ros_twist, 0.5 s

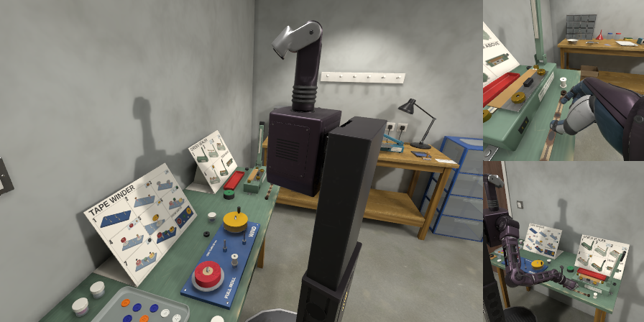R 365 -454 69, 63 15 -76, 23 -97 0, 23, tips 12 15 104, 13 64 106, 6 37 62, -8 34 55, -18 33 50. Base. Camera -209 622 686, 56 -74 -38, -80 -60 1

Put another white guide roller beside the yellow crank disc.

twist: {linear: {x: 0.065, y: -0.195, z: -0.015}, angular: {x: 0.02, y: -0.03, z: -0.49}}
gripper: {position: 0.023}
thumb: {thumb_x: 0.000, thumb_y: 0.000, thumb_z: 0.000}
index: {index_x: 0.000, index_y: 0.000, index_z: 0.000}
middle: {middle_x: 0.000, middle_y: 0.000, middle_z: 0.000}
ring: {ring_x: 0.000, ring_y: 0.000, ring_z: 0.000}
little: {little_x: 0.000, little_y: 0.000, little_z: 0.000}
cmd_vel: {linear: {x: 0.000, y: 0.000}, angular: {z: 0.000}}
